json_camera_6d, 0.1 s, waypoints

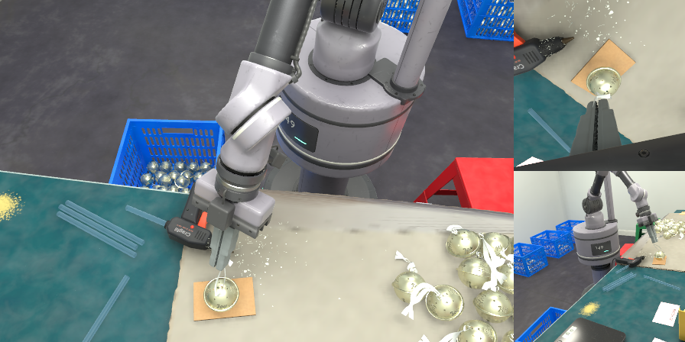R -60 142 663, -21 81 54, 86 42 -30, 2. Camera 744, 0 -58 -81
{"arm": {"position": [-0.060, 0.142, 0.663], "rotation": [0.469, -0.400, 0.788, 0.857, 0.420, -0.297], "gripper": 0.002}}

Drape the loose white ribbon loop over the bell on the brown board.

{"arm": {"position": [-0.056, 0.148, 0.674], "rotation": [0.469, -0.400, 0.788, 0.858, 0.420, -0.297], "gripper": 0.005}}
